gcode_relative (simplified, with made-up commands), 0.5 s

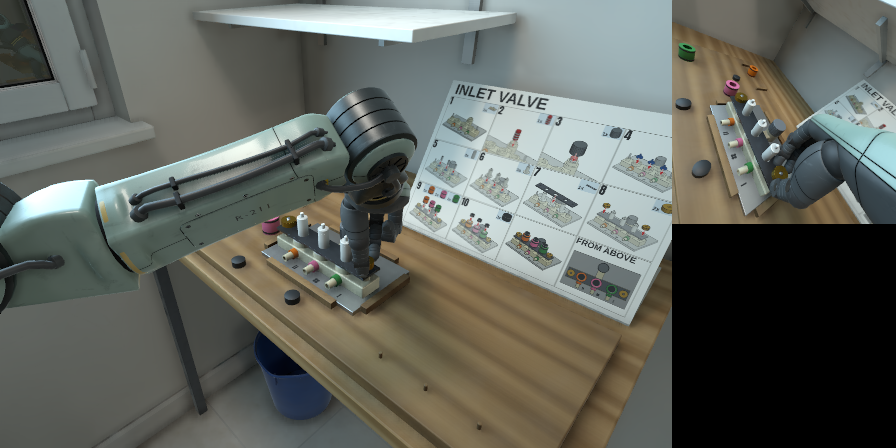R 315 -441 91, 2 -1 -100, 95 -31 2, 19, tips 20 36 149, 31 73 151, 8 74 150, -13 49 80. Base. Camera -176 -351 448, 85 -8 -52, -11 -99 -2

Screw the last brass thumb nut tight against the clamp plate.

G91 G1 X0.0 Y-0.4 Z0.0 A0.0 B0.0 C-20.9 S1.8
M100 (thumb) 0.6 5.3 -1.6
M100 (index) -0.3 -3.0 -1.1
M100 (middle) -1.0 -2.1 -1.7
M100 (ring) 0.0 0.1 -5.3
